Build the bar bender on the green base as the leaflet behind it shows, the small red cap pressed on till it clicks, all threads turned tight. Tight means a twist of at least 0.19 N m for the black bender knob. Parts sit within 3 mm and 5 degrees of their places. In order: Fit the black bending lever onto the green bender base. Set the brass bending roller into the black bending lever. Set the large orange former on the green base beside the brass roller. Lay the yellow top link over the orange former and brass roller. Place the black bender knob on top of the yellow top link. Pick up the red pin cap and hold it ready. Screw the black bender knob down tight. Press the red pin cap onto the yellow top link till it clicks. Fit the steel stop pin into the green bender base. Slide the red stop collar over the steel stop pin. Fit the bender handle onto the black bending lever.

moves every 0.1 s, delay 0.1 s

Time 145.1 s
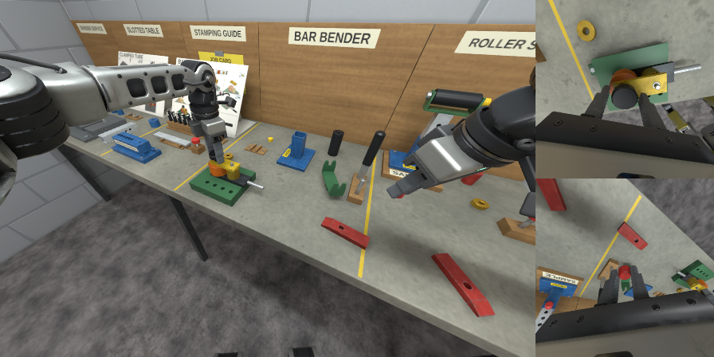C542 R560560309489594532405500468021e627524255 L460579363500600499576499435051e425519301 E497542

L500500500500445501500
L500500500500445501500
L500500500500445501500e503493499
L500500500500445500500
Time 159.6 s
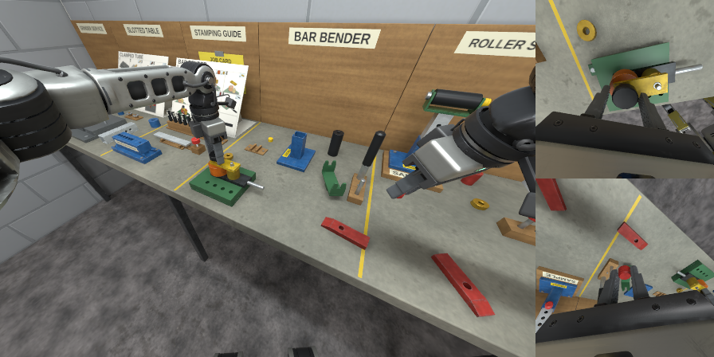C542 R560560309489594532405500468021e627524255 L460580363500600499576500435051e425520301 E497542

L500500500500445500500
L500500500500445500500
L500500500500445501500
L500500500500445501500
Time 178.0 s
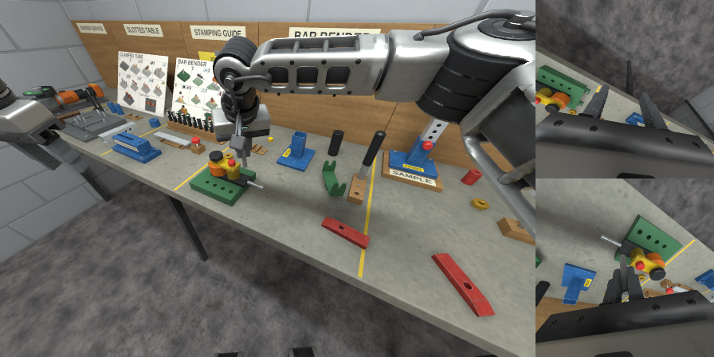C542 R479568347491594532404500473011e550514308 L401556321502599517401500512055e373522248 E497542

R468528501501497501500
R479526501500498500500
R489522501500499500500
R494518501
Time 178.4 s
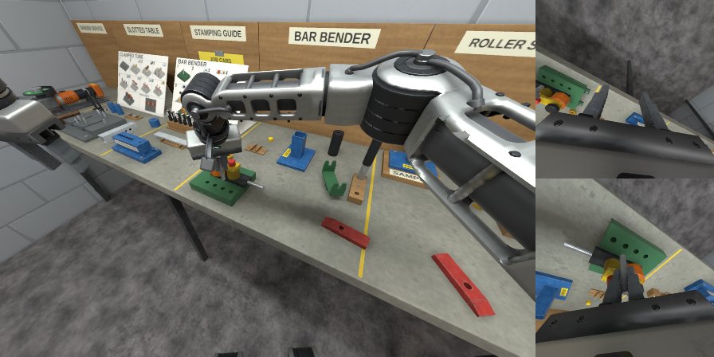C542 R466580348490594531405500469011e539521308 L401556321502599517401500512055e373522248 E497542

R498510500
hold
R501500500
hold
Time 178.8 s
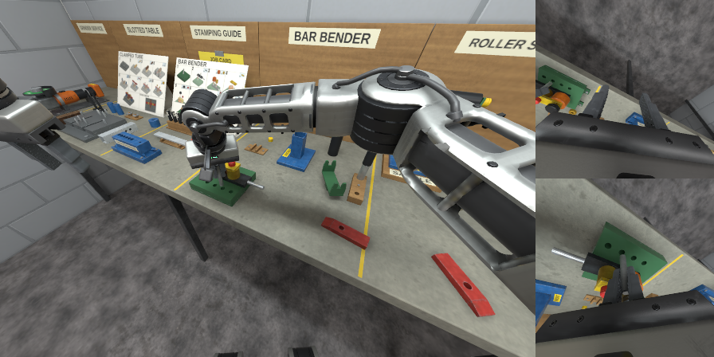C542 R465584348490594532405500469011e539522308 L401556321502599517401500512055e373522248 E497542

hold
R501506499
R501510499
R501508500
R500503501
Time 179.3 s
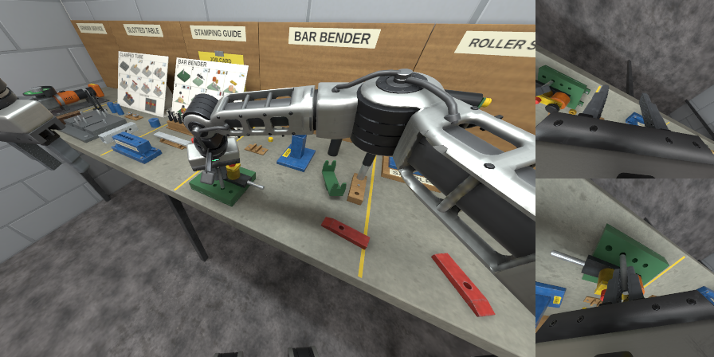C542 R466586348490594532405500469011e539524308 L400556321502599517401500512055e373522248 E497542

R499501500
R499501499
R500501498
R501500499
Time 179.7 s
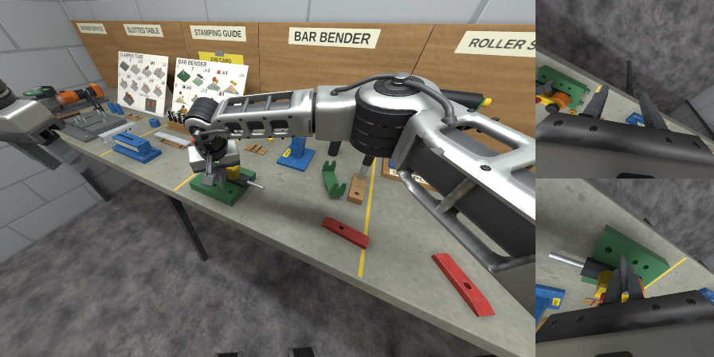C542 R465587347490594532405500469011e539524308 L401556321502599517401500512055e373522248 E497542

R502500500
R502500501500499500500
R501501502
R500503501
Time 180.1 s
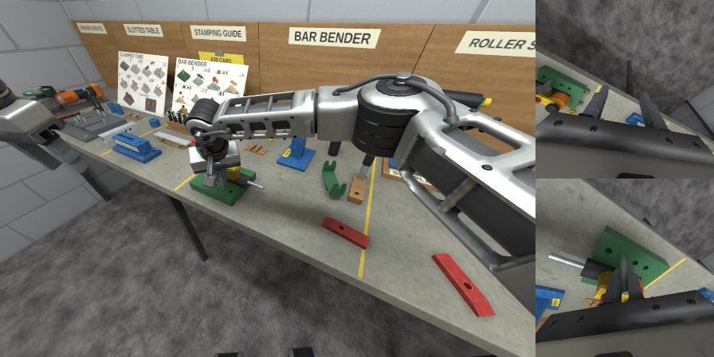C542 R466587347489594532405499468011e540524308 L401556321502599517401500512055e373522248 E497542

R500507501
R500511500
R501511500
R501508500
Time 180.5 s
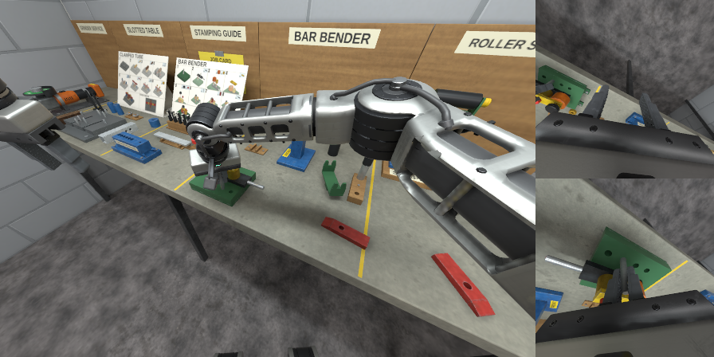C542 R466590348489594532405500469011e539526308 L401556321502599517401500512055e373522248 E497542

R500504500
hold
hold
R501501500500500500515
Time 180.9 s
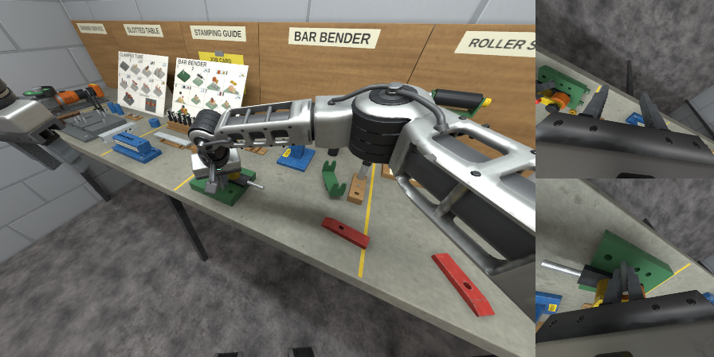C542 R465592348489594532405500469011e539527308 L401556321502599517401500512055e373522248 E497542

hold
hold
hold
R499499500
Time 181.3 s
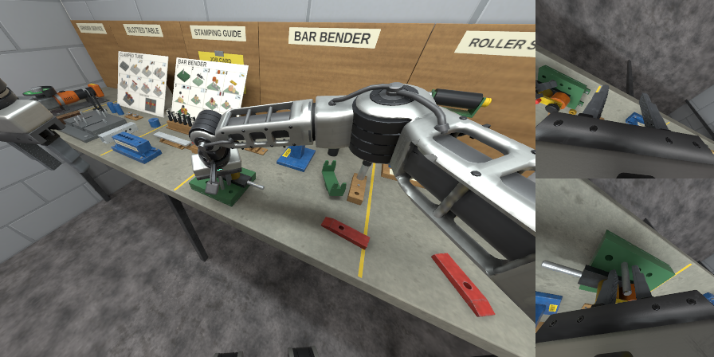C542 R466592348489594532405500469026e539527308 L401556321502599517401500512055e373522248 E497542

hold
hold
hold
hold
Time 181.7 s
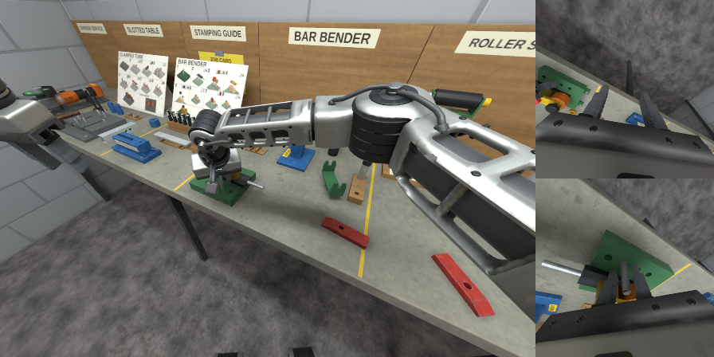C542 R466592348489594532405500469026e539527308 L401556321502599517401500512055e373522248 E497542

hold
R500498500
R500489500
R500478500500500500532
R502468499
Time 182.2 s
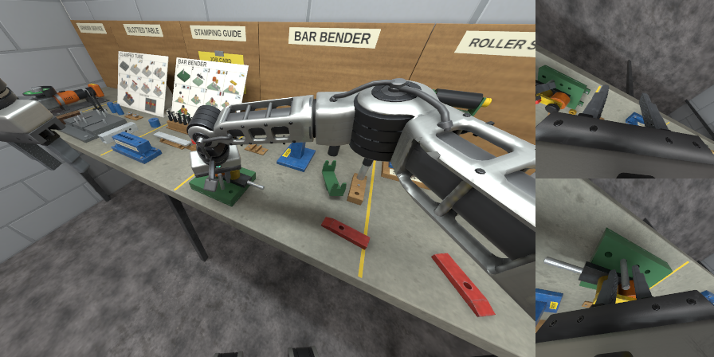C542 R466587348489594532405500469031e540524308 L401556321502599517401500512055e373522248 E497542

R505463498
R513456498
R520454493
R529456490
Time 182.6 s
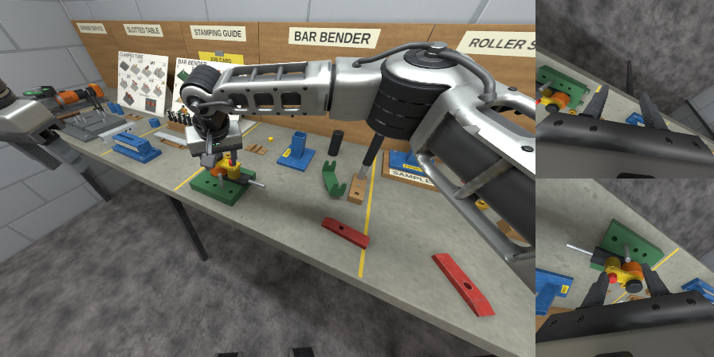C542 R469572346489594532405500469058e543517308 L401556321502599517401500512055e373522248 E497542

R536461487
R542468486e543478493
R545473485500501500500
R548478485500502500500
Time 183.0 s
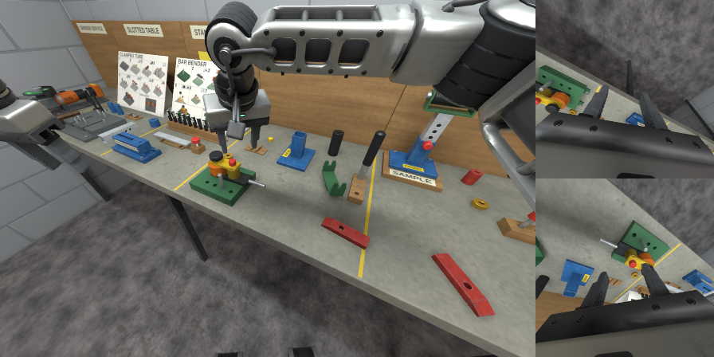C542 R488554340489594533405499469058e564505305 L400556321502599517401500512055e373522248 E497542

R550482486500504500500
R552485487501507500500
R554487488502510500500
R555490489502513500500
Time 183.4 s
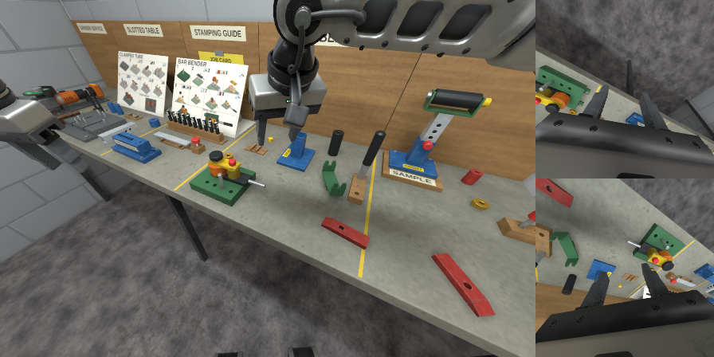C542 R510547334491593536402500478058e585503298 L400556321502599517401500512055e373522248 E497542

R555493491503514500500
R556495494503514500500e541502472
R557496496503514500500
R557497498503514499500
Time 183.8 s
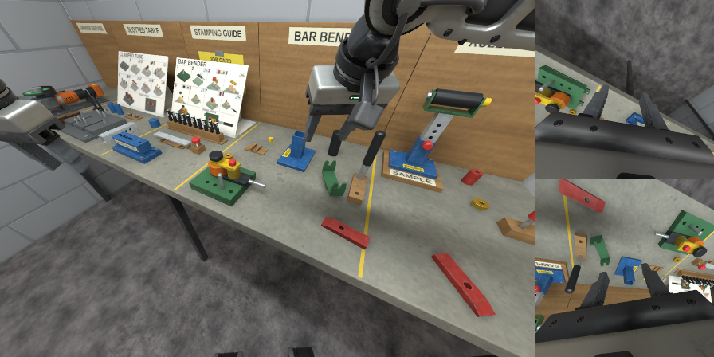C542 R531544331498591541400499496058e599503289 L400556321502599517401500512055e373522248 E497542

R557499500503513499500
R557501501503513499500
R557502501503513499500
R556504501503513499500
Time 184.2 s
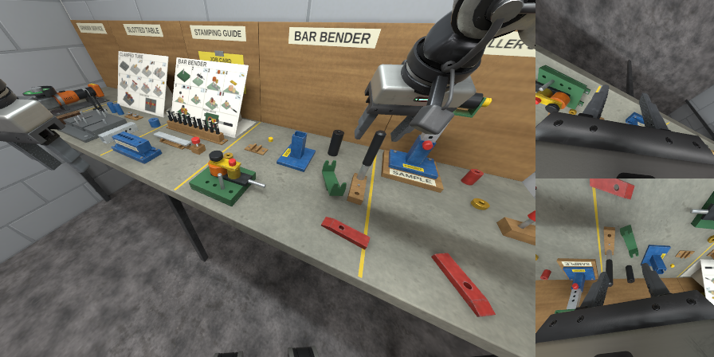C542 R559544331508589545402500518058e617512273 L400556321502599517401500512055e373522248 E497542

R557505501503513499500e521517468
R557506500503513499500e518517468
R556506498503513498500
R556509496503513498500
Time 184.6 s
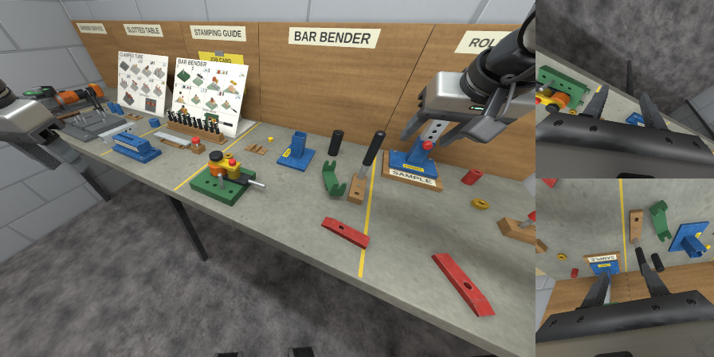C542 R584546331518587547407500537058e625520259 L400556321502599517401500512055e373522248 E497542

R556511496503513498500
R555512496503514498500
R555513497503514498500
R555515500503514498500
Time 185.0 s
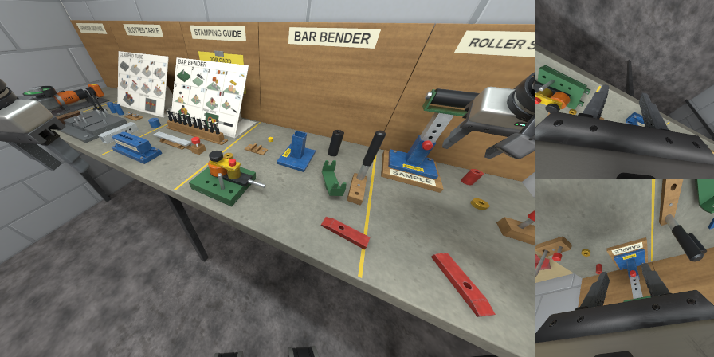C542 R605551330528584546415500552058e628527250 L400556321502599517401500512055e373522248 E497542

R554517504503513498500
R552519508502509498500
R550520512501505499500
R547521517
